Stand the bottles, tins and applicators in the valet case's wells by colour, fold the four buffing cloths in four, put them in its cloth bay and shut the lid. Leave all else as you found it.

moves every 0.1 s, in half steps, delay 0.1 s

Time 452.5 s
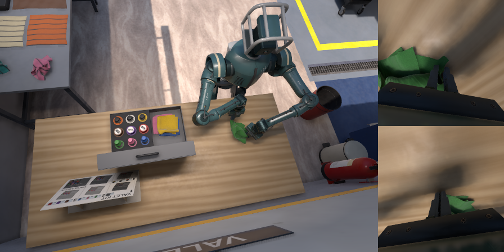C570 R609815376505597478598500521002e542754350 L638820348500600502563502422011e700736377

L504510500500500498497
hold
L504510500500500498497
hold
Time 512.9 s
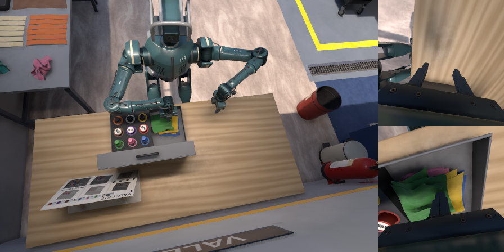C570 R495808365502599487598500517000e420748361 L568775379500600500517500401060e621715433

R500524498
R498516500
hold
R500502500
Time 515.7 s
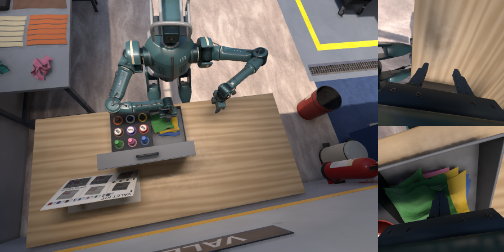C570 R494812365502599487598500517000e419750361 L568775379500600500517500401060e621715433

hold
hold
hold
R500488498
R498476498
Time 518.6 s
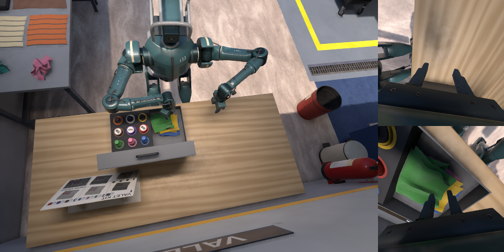C570 R494800369502599487541511591030e419740360 L568775379500600500517500401060e621715433

R499504508499460506500
R501504508498460504500
R501504506498462504500
R501504508499462506500
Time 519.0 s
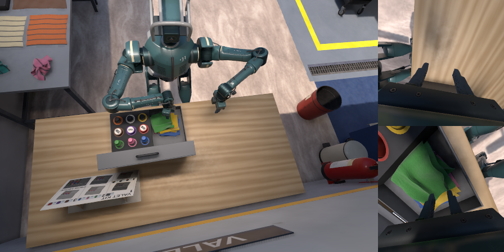C570 R494801371502599486513513598030e420740360 L568775379500600500517500401060e621715433

R501504508501462506500
R499504508501464506500
R499502506500472504500
R498500504498480502500
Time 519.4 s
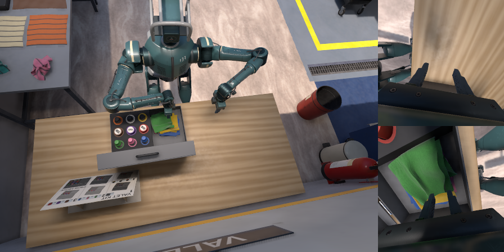C570 R494802373502599487487513598030e421740360 L568775379500600500517500401060e621715433

R500500502
R500500500500498500500
hold
R500500500500500500500
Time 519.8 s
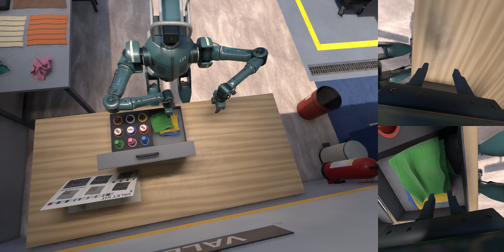C570 R494802373502599487483513598030e420740360 L568775379500600500517500401060e621715433

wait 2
R498512500
R496524502
R494530503
R495530505
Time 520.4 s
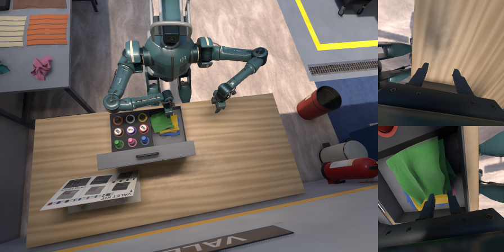C570 R493805373502599487483513598030e420742360 L568775379500600500517500401060e621715433

R496522502e498504500
R498514502
R500506500
hold
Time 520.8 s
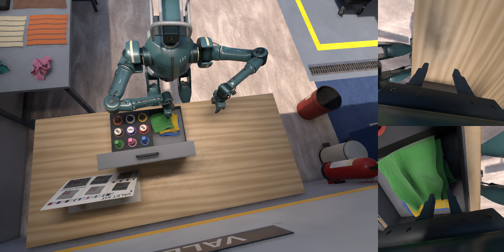C570 R492809374502599487483513598030e420743360 L568775379500600500517500401060e621715433

hold
R500500500500500500493
hold
hold
R500500500500500500493
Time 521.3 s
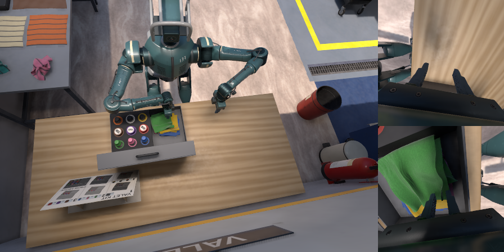C570 R493809374502599487483514598023e420743360 L568775379500600500517500401060e621715433

hold
hold
R500500500500500500494
hold
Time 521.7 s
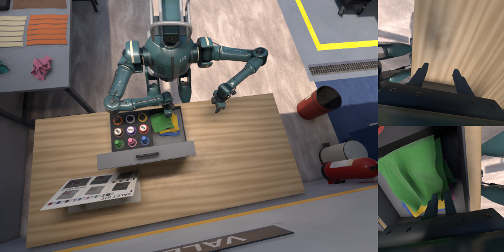C570 R493809374502599487483514598012e420743360 L568775379500600500517500401060e621715433

R500500500500500500497
hold
R500500500500500500497
hold
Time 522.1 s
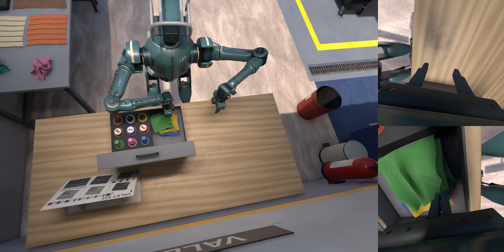C570 R493809374502599487483514598002e420743360 L568775379500600500517500401060e621715433

hold
hold
R499498506
R497496512500500500504
R496496517
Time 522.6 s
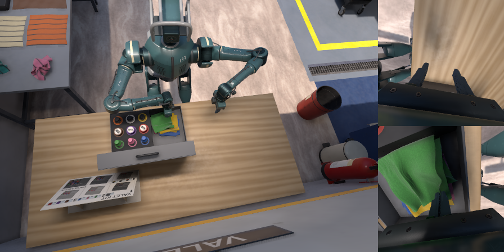C570 R492809374502599487483514598002e420743360 L568775379500600500517500401060e621715433

R494498519
R494500519
R494502519
hold
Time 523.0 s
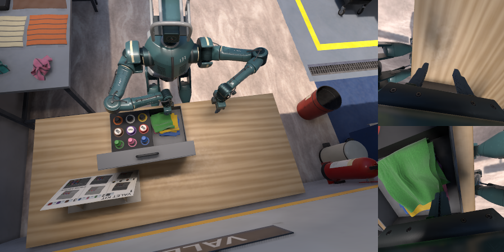C570 R491808378502599486483514598002e420743360 L568775379500600500517500401060e621715433

R498500504
hold
R500500500
hold
R500500500500500500511
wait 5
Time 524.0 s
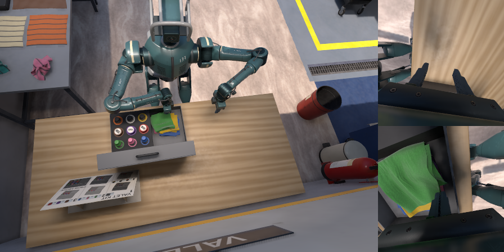C570 R491809379502599487483514598002e420743360 L568775379500600500517500401060e621715433

hold
hold
hold
R498494504
R499488510
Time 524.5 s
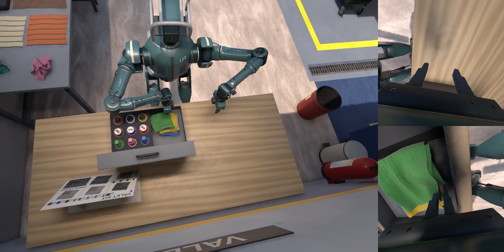C570 R491809379502599487483514598013e420743360 L568775379500600500517500401060e621715433

R498482516
R498476518
R496464515
R495450507
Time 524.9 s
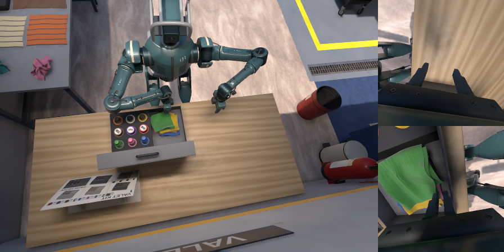C570 R490804383502599487483514598013e421740360 L568775379500600500517500401060e621715433

R493434493
R490428485
R493450489
R498482496
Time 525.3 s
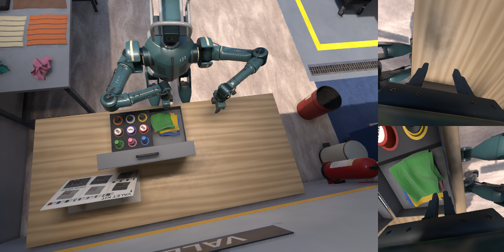C570 R489791381502599486483514597013e418733361 L568775379500600500517500401060e621715433

hold
hold
hold
B499500500
B491500500
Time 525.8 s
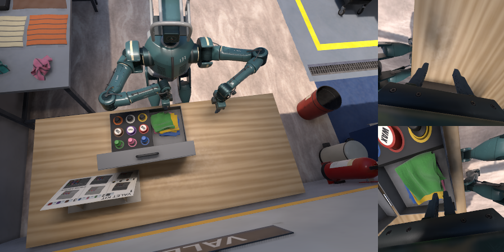C570 R489790381502599486483514598013e418733361 L568775379500600500517500401060e621715433

R500500500 B476500500
B460500500
B449499501
B446499501
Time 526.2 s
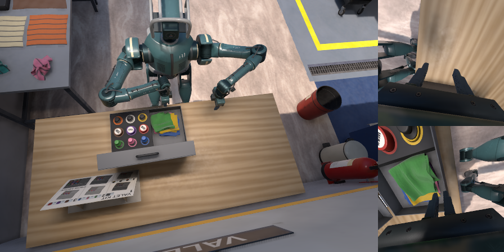C570 R487790392502599487483513598013e415733375 L567775390500600500517500401060e618715447

B450500501
B461500500
B476500500
hold
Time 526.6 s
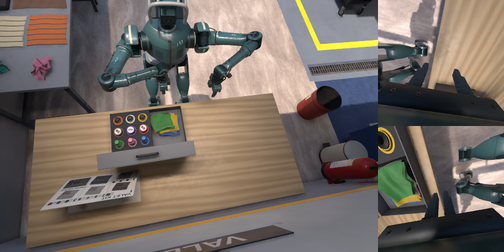C570 R483790412502599486482514597013e412733392 L563775410500600500517500401060e615715465

R500502496502500500500
hold
R500500500
hold
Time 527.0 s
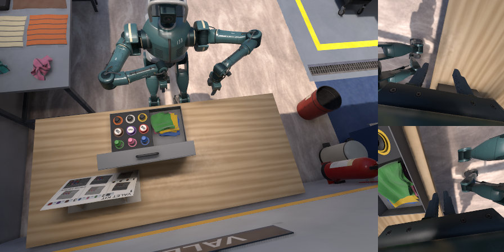C570 R483790412502599487482513598013e412733392 L563775410500600500517500401060e615715464

hold
hold
R498488484496500498521
R496472464492500499500
R493456440488500497500
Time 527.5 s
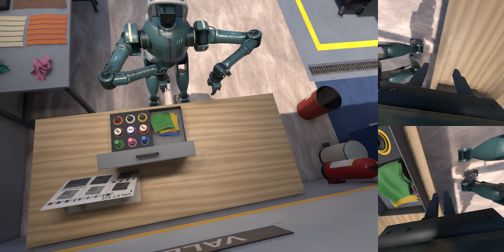C570 R483788410503599485482515597019e410732393 L563775410500600500517500401060e615715464

R491446425484500498500
R488440419481500496500
R488438419481500496500
R490438417479500496500
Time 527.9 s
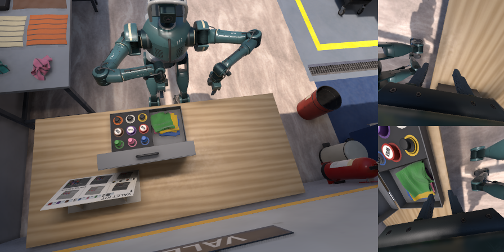C570 R481777395505596474483527595034e404727396 L563775410500600500517500401060e615715464

R490438417480500498500
R490438419481500496500
R490440419481500496500e485478512
R488440417479500496500e487478512
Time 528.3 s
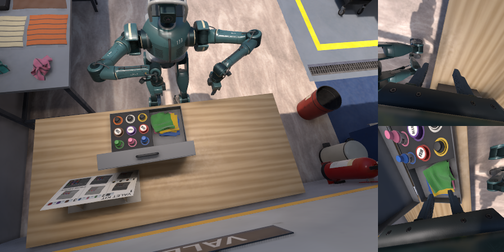C570 R479764377507592461483539590034e400722398 L563775410500600500517500401060e615715464

R488442415479500496500e491484509
R490444415481500496500e495488507
R492446412481500496500
R492448412479500496500
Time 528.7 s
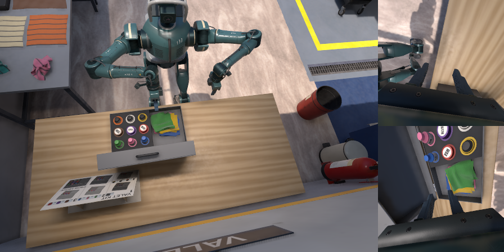C570 R477752359510585449485552584034e399720400 L563775410500600500517500401060e615715464

R490452413479500496500
R489454409479500496500
R489456407479500496500
R491458406477500497500
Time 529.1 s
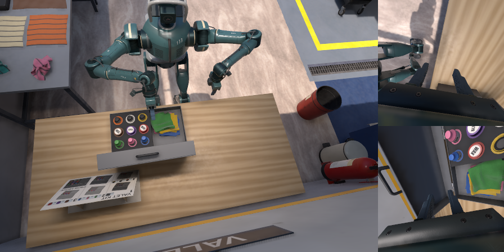C570 R475742340512577437486564576034e401719399 L563775410500600500517500401060e615715464

R491462406477500497500e513496494
R491464406479500496500e517496494
R491464404479500496500e523498491
R491466404479500496500
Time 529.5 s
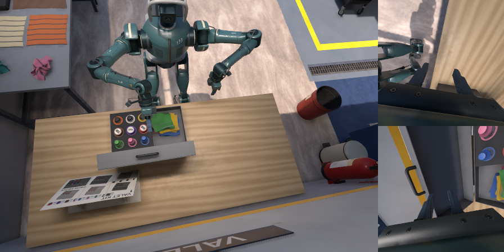C570 R473733320513566427488575565034e405719397 L563775410500600500517500401060e615715464

R491468408479500496500
R493474428483500496500
R496482452488500497500
R499492478
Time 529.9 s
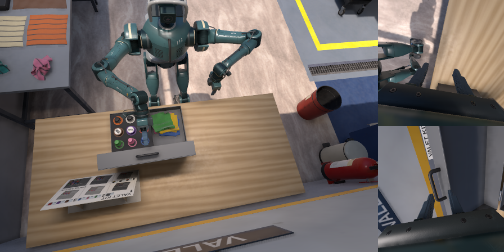C570 R471727303515556419490583555034e410719395 L563775410500600500517500401060e615715464

R499498494
hold
hold
R505506477
R509512455
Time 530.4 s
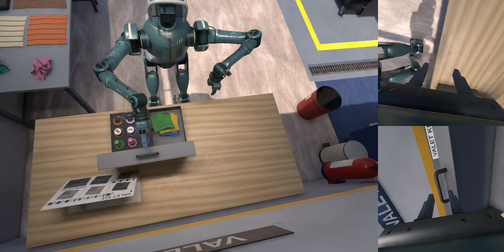C570 R471726301515555418490584554034e412720395 L563775410500600500517500401060e615715464

R510522448
R509524457
R506522465
R505518473
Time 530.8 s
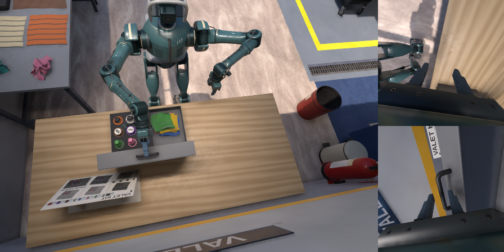C570 R473731291515555418490583554034e421722392 L563775410500600500517500401060e615715464

R504512481
R503508488
hold
hold
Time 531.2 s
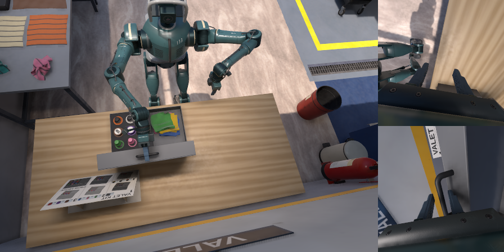C570 R473733287515555418490583554034e424723391 L563775410500600500517500401060e615715464

R500500500
hold
R500500500500500500495
hold
R500500500500500500495
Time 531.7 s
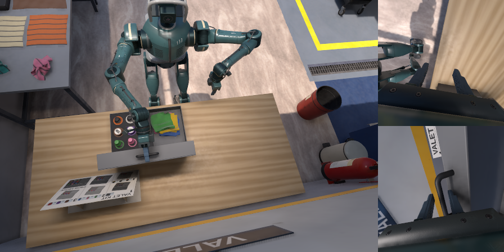C570 R473733287515555418490584554029e424723391 L563775410500600500517500401060e615715464

R500500500500500500495
R500500500500500500495
R500500500500500500495
R500500500500500500495
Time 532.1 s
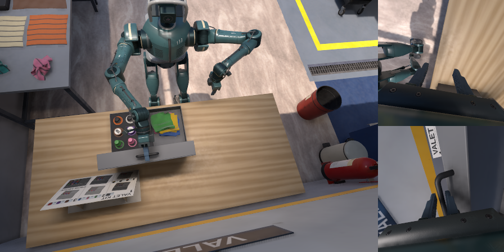C570 R473733287515555418490584554019e424723391 L563775410500600500517500401060e615715464

R500500500500500500495
R500498500500500500495
R500496498498500500495
hold
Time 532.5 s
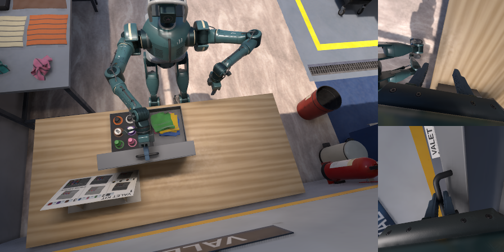C570 R473734287515556418490583555012e424724391 L563775410500600500517500401060e615715464

R500494498498500500497
R500494498498500500497
R500494498498500500497
R500494498498498500497
R500494498498498500497
R500494498498500500504
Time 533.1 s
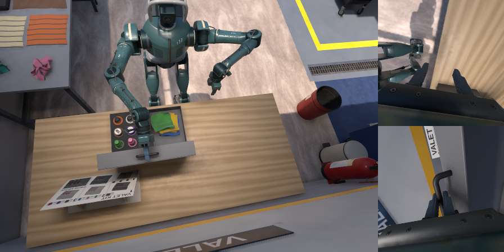C570 R473734287515555418490583554012e423724391 L563775410500600500517500401060e615715464

hold
hold
R499492506500500500500
R496490517502500502500
R494486531504498502500e473484507
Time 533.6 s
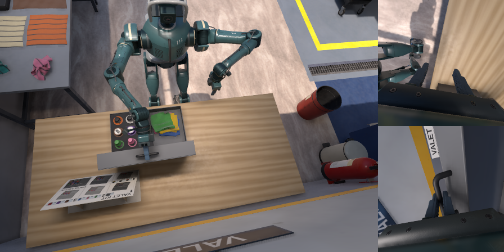C570 R473734288515556418490583555012e422723392 L563775410500600500517500401060e615715464

R491484543506498501500
R490484554506500503500
R488482564509500505500
R486484572511500505500
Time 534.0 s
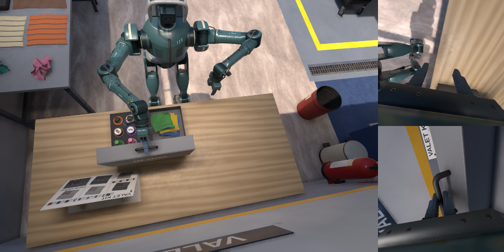C570 R471731299515560421490580559012e413721394 L563775410500600500517500401060e615715464

R485488578513500505500
R486492582513500505500
R484498585513500505500e454488522
R484504586513498505500e454490522
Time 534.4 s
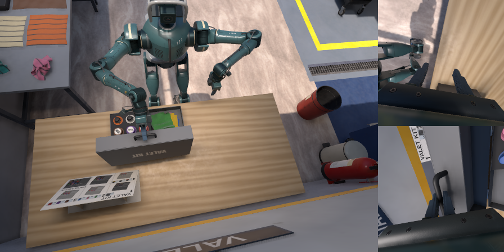C570 R468731316513567427488574566012e404719398 L563775410500600500517500401060e615715464

R486510586513498505500e458494521
R486516584515500504500e462496521
R486522582515500504500
R486528582515500504500
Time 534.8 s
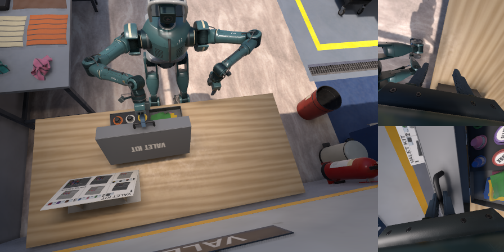C570 R465734333512573433487568572012e395718402 L563775410500600500517500401060e615715464

R487536580514500502500
R487540578514500502500
R489544574516498502500
R488548572516500502500
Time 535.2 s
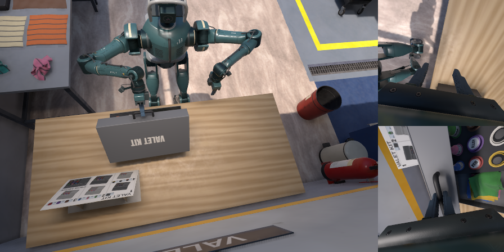C570 R462741350511579440485561578012e388720406 L563775410500600500517500401060e615715464

R490552570516500502500e476510515
R490556568516500502500e478510515
R491560563516500502500e479516513
R491564561516500502500e481520510
